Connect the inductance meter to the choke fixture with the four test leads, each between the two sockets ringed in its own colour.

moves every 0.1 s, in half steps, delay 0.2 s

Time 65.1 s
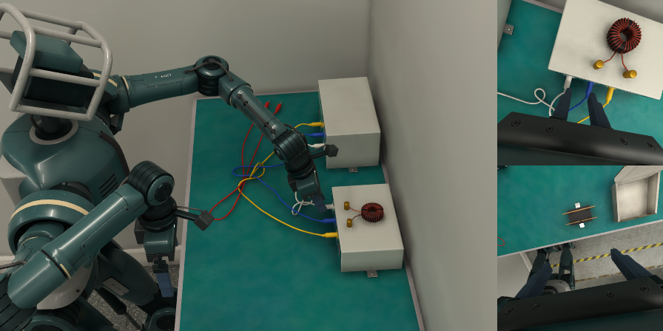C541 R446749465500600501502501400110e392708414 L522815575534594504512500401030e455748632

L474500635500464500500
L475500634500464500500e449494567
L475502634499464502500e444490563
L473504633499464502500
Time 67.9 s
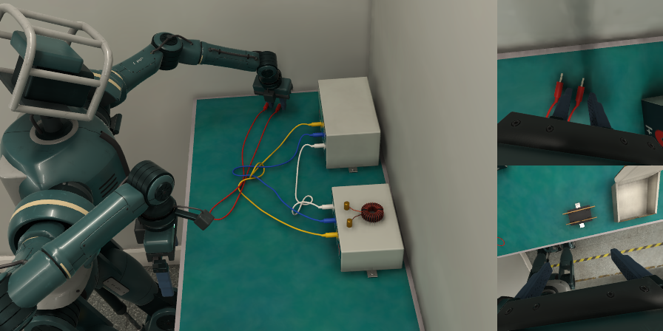C541 R446749465500600501502501400110e392708414 L498834698511594532594500467030e424755664

L501498498500500500470
hold
hold
hold
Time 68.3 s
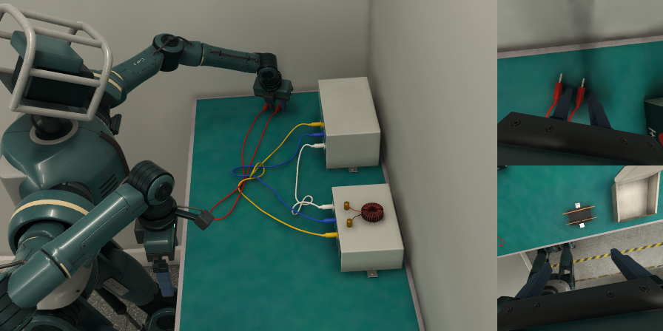C541 R446749465500600501502501400110e392708414 L499835698511594532594500467021e425755664

hold
hold
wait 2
L500474500500502500500
L501448496501506498500
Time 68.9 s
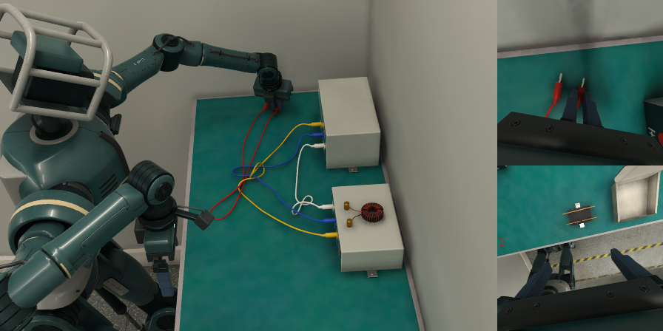C541 R446749465500600501502501400110e392708414 L499835698511594532594500467011e425755664

L507430483501528498500
L517432468500552500500
L523452460500566500500e478478514
L524476456500570500500
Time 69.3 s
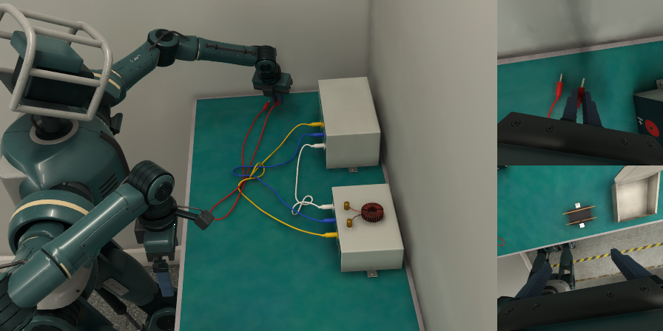C541 R446749465500600501502501400110e392708414 L500824696516594531589500454011e419750667

L524494456500570500500
L526502455500570500500
L528506456500566500500
L531508459500564500500
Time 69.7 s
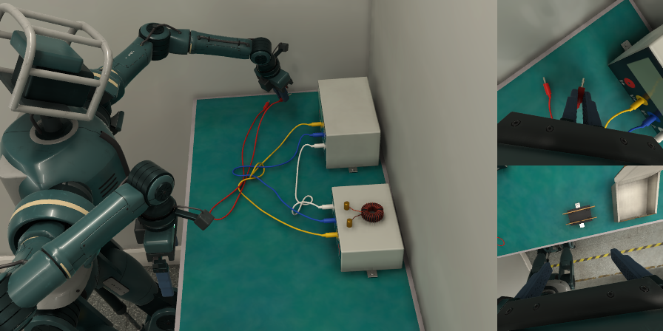C541 R446749465500600501502501400110e392708414 L505819687529594519556500417011e417749668

L539516461500560500500
L546526466501554498500
L546530476501538498500
L540528489500520500500
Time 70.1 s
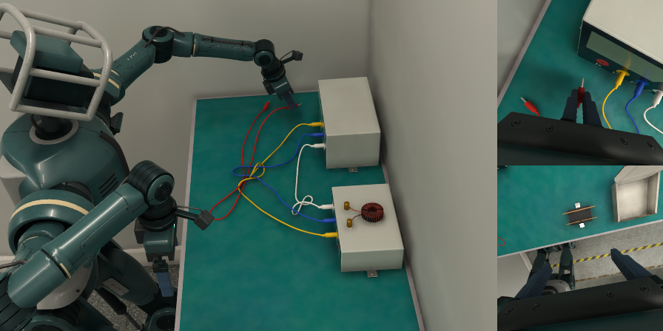C541 R446749465500600501502501400110e392708414 L512822678534594504515499401011e422752665

L522516496
L508506499
hold
hold
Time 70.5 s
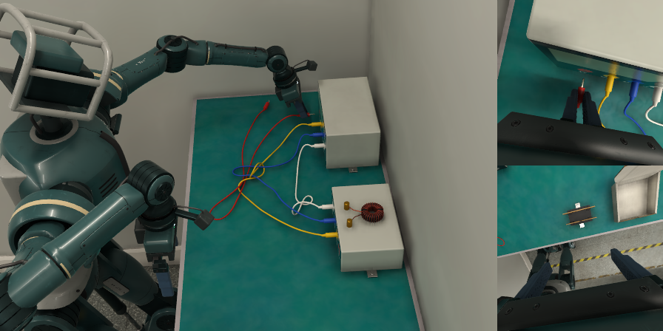C541 R446749465500600501502501400110e392708414 L519827676534594500502499400011e429755661

L512500501502500501500
L522498503503502502500
L529498501
L526498501
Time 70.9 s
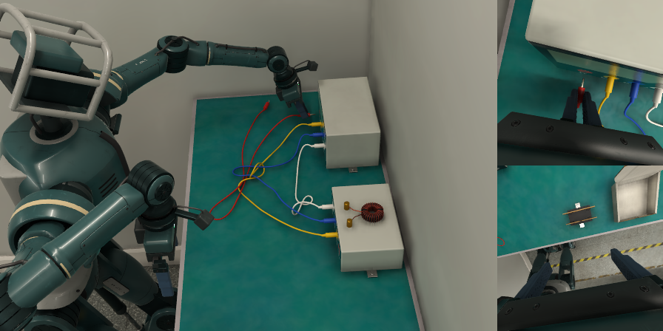C541 R446749465500600501502501400110e392708414 L520827676534594500501500400011e431756659

L523500502501498498500
L524500500501498496500
L526498501
L528498502501500496500
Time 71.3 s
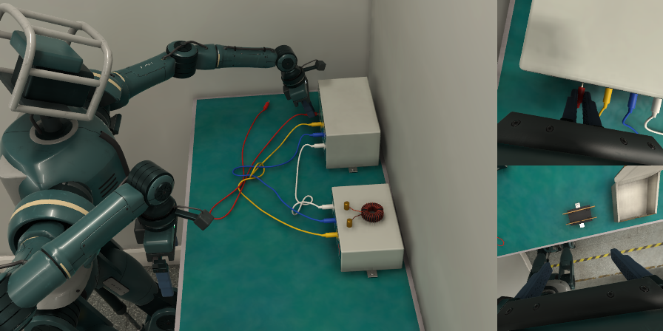C541 R446749465500600501502501400110e392708414 L524826676533594501501501400011e436757655

L523498502
L520498502
L509498501e488488514
L497500500501500496500
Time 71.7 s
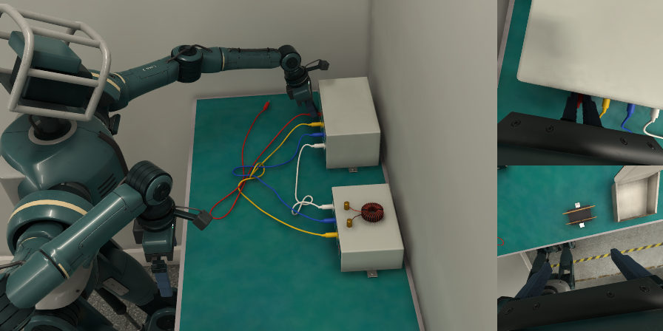C541 R445749465500600501502501400110e392708414 L526826676532595501501500400011e440758652

L494500501
hold
hold
L497498500500500500510
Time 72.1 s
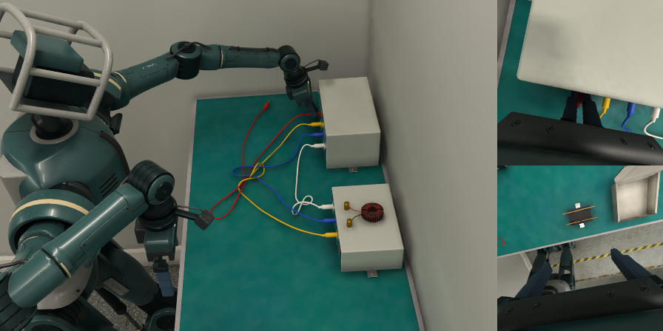C541 R446749465500600501502501400110e392708414 L526827676534594501501501400011e437756654

L497498500500500500506
hold
hold
L498496499500500500509
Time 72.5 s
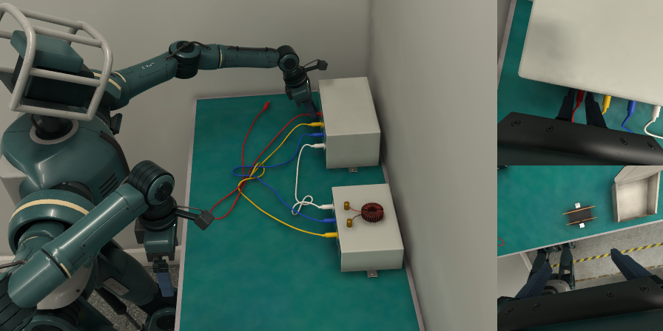C541 R446749465500600501502501400110e392708414 L526826676534594501501501400021e437756655

L493472500
L482448505500494500511
L457444523500470503500
L434456542498446506500
